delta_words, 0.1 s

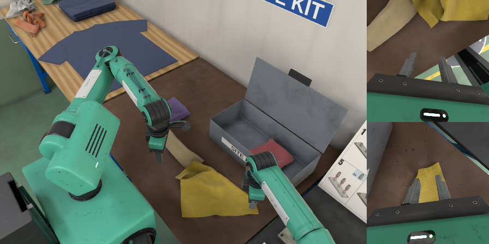R 223 974 561, 0 100 -1, -14 -1 -99, 33. L -96 870 693, 0 100 2, -15 2 -99, 49. Base. Camera 1012, -1 71 70, 100 2 0

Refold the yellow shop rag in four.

R left 1 up 5 near 3 ccw 1 open 4 L right 24 down 18 near 40 ccw 2 B500500500
